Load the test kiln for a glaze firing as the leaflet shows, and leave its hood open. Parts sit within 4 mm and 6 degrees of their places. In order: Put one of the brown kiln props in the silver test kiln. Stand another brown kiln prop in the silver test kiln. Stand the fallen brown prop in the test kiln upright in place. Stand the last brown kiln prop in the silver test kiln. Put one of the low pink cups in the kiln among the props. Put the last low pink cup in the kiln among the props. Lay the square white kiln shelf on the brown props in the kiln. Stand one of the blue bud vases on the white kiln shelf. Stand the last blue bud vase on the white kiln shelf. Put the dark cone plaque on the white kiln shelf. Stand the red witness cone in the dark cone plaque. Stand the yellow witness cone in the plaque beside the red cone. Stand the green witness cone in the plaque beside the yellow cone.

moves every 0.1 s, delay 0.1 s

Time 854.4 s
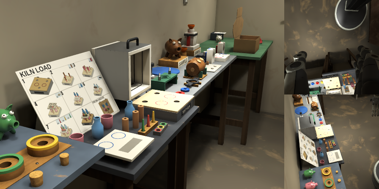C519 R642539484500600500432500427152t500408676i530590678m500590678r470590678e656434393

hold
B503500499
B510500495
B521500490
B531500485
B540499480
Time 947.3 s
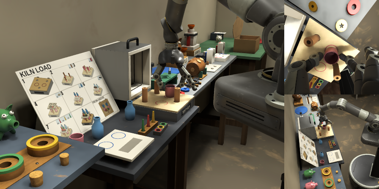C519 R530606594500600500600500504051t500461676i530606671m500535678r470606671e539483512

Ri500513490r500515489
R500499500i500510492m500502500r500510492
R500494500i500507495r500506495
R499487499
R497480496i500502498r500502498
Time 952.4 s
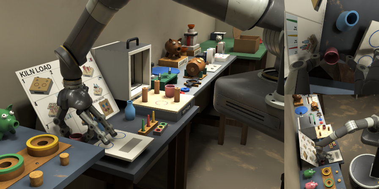C519 R441618493499600500595501470045t500464675i530625657m500533678r470625657e501488444

Ri500493506r500493506
Rt500504499i500492506m500494499r500495504
Ri500492506r500498501
Rt500505499i500492506
Ri500492505r500501499
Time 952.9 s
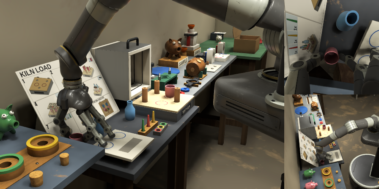C519 R441618493499600500595501470043t500465676i530616664m500532678r470613667e501488444

R500499500i500493504
R500494500
R502487501500501500500t500504499i500497502
R510477505500503500500
R519470511500505500500
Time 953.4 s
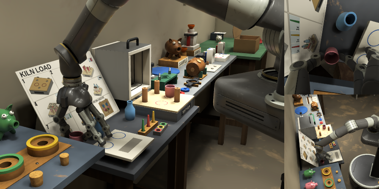C519 R441615493499600500595501469043t500466676i530607670m500532678r470610669e502486444

R530470518500507500500
R538475522499507499500
R541479526499507499500
R542483527500507499500
R543486528500508499500
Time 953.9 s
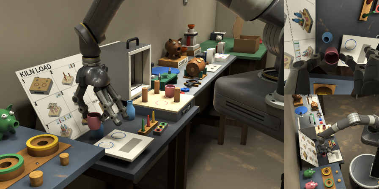C519 R460600504499600500590501457043t500466676i530606671m500532678r470610669e512468447

R542487530500508499500
R541489532500507499500
R540491533500507499500
R538492534500507500500
R538493536500508500500
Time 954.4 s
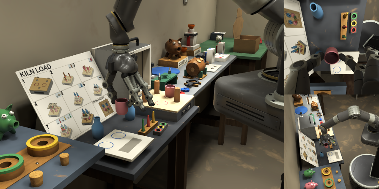C519 R481594520500600500584500445043t500466676i530606671m500532678r470610669e518462454

R536494538500508499500
R535496539500507499500
R532497541500507499500
R531498543500507499500
R529500544500508500500
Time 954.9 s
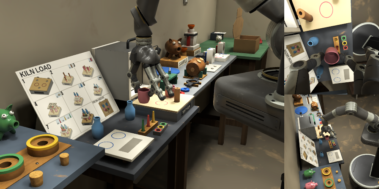C519 R502592543501600499574499433043t500466676i530606671m500532678r470610669e523462470

R527503545501508500500
R525505545501507500500
R522509544500507500500
R517515536500506500500
R512519526501505500500
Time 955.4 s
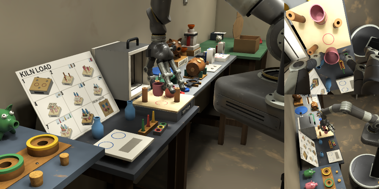C519 R516595568501600499564499423043t500466676i530606671m500532678r470610669e524472488

R506516513
R501512503
R500507499
R500504499
hold
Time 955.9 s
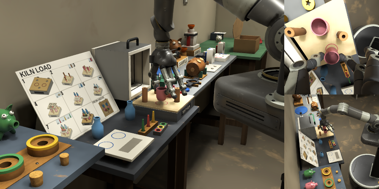C519 R519602573501600500561499421043t500466676i530606671m500532678r470610669e523477492

hold
hold
R500501499
R500503500
R500506500
R500507500t500502500m500495499r500503498
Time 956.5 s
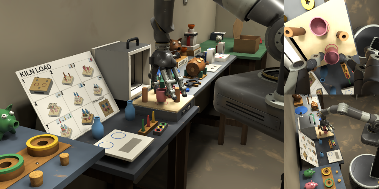C519 R519603573501600500561500421043t500466676i530606671m500532678r470610669e523477492

R500506499t500501500m500498500r500501499
R500504500t500499500m500501500r500501500
Rt500498500m500502500
R500501500t500496500m500503500r500499501
Rt500495500m500504500r500499501
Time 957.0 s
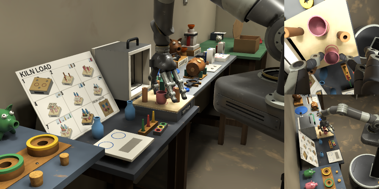C519 R519606573501600500561500421046t500464676i530606671m500534678r470611668e522479493

Rt500494500i500509494m500506500r500507495
Ri500514491r500511492
Ri500514490
R501499500i500510492r500509492
R500493500i500505496
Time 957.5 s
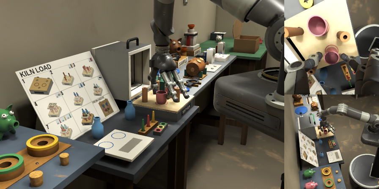C519 R519606573501600500561500421058t500458676i530619662m500540678r470619662e522479493

R500487499i500503497r500504496
R497482493i500505496
R493482484499498500500t500496500m500504500
R487487470500495500500t500488500m500512500r500501499
R482495458500494500500t500480500m500520500
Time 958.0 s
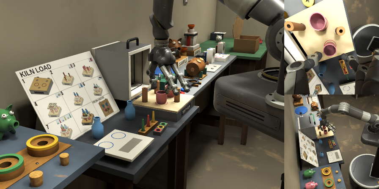C519 R517598568500600500563499422062t500457676i530624658m500542678r470624657e523474488

R479499451499494500500t500475500m500525500e498482470
R479502450499494499500t500474500m500527499
R480504451500493499500t500471500m500527500
R479504450500493500500t500474500m500524499
R479505450499493500500t500482499
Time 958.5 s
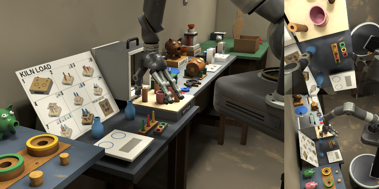C519 R505599541501600500572500431136t500421677i530624657m500580679r470624657e521464471

R479506450499493500500t500492499
R479507451499493499500t500496499
R479507451499494499500
R479508451499494500500
R480509451500493500500
